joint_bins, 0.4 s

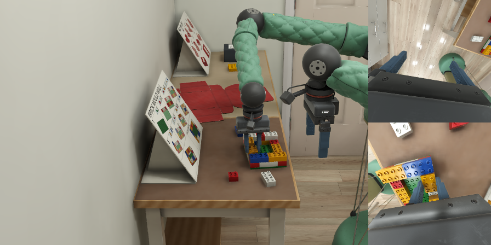R joints 103 12 -105 102 -80 75 -3, 660 172 54, 0 0 -100, 100 1 0, 30. L joints 120 86 -92 111 -78 115 -153, 562 612 311, 0 0 -100, 0 -100 0, 110. Torso joints 486. Camera 870 1673 894, 2 -90 -43, -100 1 -6

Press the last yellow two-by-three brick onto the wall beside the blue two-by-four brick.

124 127 125 127 124 126 126 48 128 128 128 127 128 128 128 255 128
